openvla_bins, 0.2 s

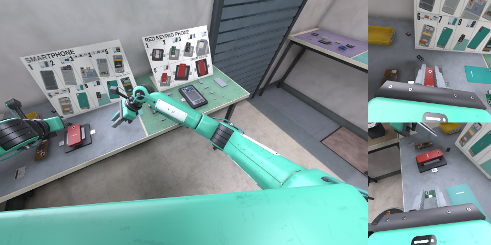R -320 -1 609, -76 57 33, -31 -75 58, 27. L -526 0 562, -28 -16 95, 93 -28 23, 20. Base. Camera 1386, 0 -61 -79

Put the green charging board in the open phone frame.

157 114 133 128 143 150 58 128 128 128 128 128 128 47 128 128 128
